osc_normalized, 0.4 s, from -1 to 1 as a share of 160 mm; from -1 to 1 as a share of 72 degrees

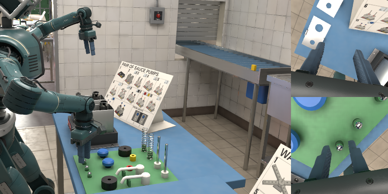R 328 -290 35, 0 0 -100, -51 -86 0, 32. L 370 410 317, 15 6 -99, 42 -91 1, 53. Base. Camera 318 -1485 623, 18 94 -28, 98 -18 4

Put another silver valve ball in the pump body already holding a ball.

[-0.001, -0.002, -0.040, 0.000, 0.000, 0.000, 0.42, 0.000, 0.000, 0.000, 0.000, 0.000, 0.000, 0.04, 0.000, 0.000, 0.000]
